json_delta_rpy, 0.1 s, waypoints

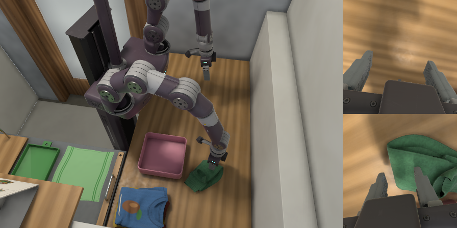R 510 -167 853, 1 0 -100, -1 -100 0, 48. L 324 236 1004, 18 3 -98, 24 -97 1, 92. Base. Camera 525 -672 1957, -23 51 -83, 91 40 -1

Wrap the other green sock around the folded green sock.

{"right": {"position": {"x": -0.4, "y": -0.1, "z": 0.2}, "rotation": {"roll": 0.0, "pitch": -0.1, "yaw": 0.3}, "grip": 0.48}, "left": {"position": {"x": 0.0, "y": 0.2, "z": -0.1}, "rotation": {"roll": 0.4, "pitch": -0.4, "yaw": 0.1}}, "base": {"forward": -0.1, "left": 0.0, "turn_left": 0.0}}
